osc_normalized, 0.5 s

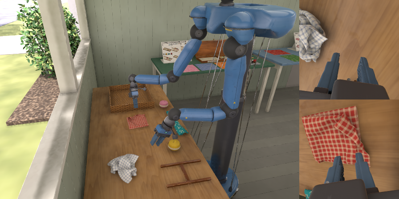R 522 -305 96, 0 38 -93, 2 -92 -38, 24. L 477 175 105, 50 -2 -86, -84 -23 -49, 34. Base. Camera 700 1114 929, -18 -86 -48, -98 21 -2

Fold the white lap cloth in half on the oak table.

[0.000, 0.000, 0.000, 0.000, 0.000, 0.000, 0.49, 0.192, 0.042, -0.049, -0.252, -0.195, 0.407, 0.28, 0.000, 0.000, 0.000]
